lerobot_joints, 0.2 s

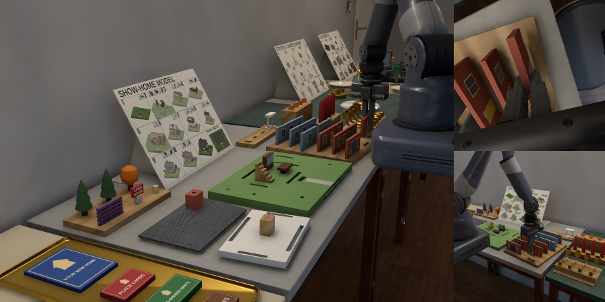R joints 54 42 111 0 27 -138, 265 -281 100, 0 1 -100, -99 11 0, 7. Torso joints 591. Base. Camera -65 1354 509, 44 -84 -30, -89 -46 -1
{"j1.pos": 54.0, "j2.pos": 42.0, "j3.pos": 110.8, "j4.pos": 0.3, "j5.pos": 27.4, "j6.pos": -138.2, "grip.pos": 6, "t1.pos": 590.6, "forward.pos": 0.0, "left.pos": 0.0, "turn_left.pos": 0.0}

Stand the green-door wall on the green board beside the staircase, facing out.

{"j1.pos": 52.3, "j2.pos": 34.1, "j3.pos": 112.0, "j4.pos": 0.3, "j5.pos": 34.1, "j6.pos": -135.5, "grip.pos": 0, "t1.pos": 590.5, "forward.pos": 0.1, "left.pos": 0.0, "turn_left.pos": 0.0}
